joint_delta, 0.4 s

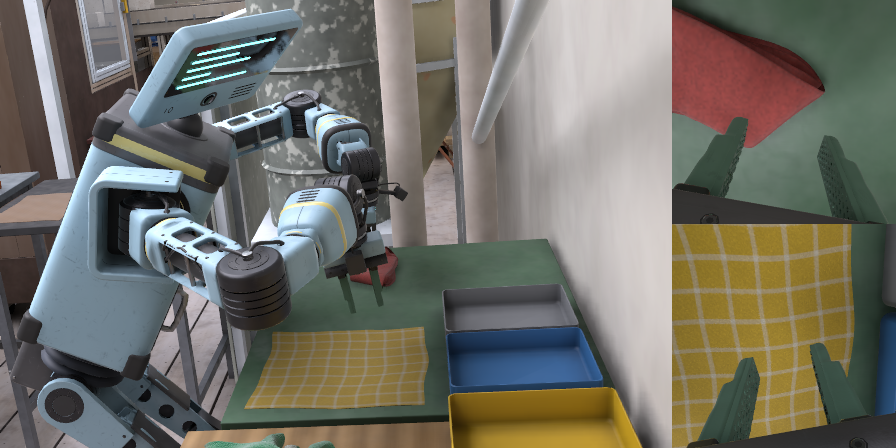R joints 109 62 -74 130 84 -91 -23, 429 -249 118, 15 7 -99, 99 -1 15, 40. L joints 131 30 -108 108 95 -78 70, 471 122 73, -1 4 -100, -9 -99 -4, 54. Torso joints 374. Base. Camera 321 -1675 720, 5 95 -30, 99 -8 -9

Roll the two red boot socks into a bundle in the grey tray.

R500500500500500500500500 L478494493492478514468500 B500500500
